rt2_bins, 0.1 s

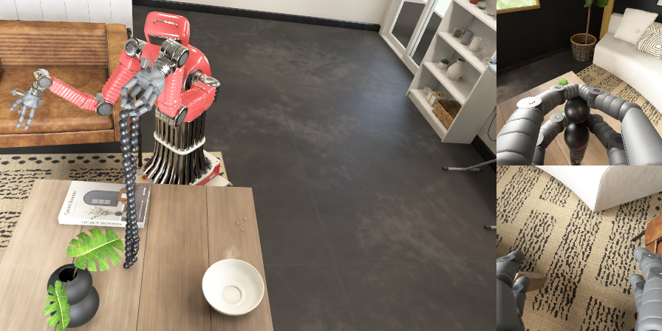R 660 -440 225, 55 -19 -81, -33 -95 0, 126, tips 18 -74 147, 18 74 147, -18 74 147, -18 -74 147. L 716 449 778, 88 10 -46, 11 -99 0, 0, tips 19 4 144, 18 -5 145, -18 -7 144, -18 2 145. Camera 1363 1269 1488, -66 -38 -65, -60 78 16

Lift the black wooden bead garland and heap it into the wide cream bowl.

0 128 128 128 128 128 128 0 128 128 128 128 128 128 128 128 128 128 128 128 127 128 147 128 125 128 255 128 128 128 128 128 128 128 128 128 128 128 128
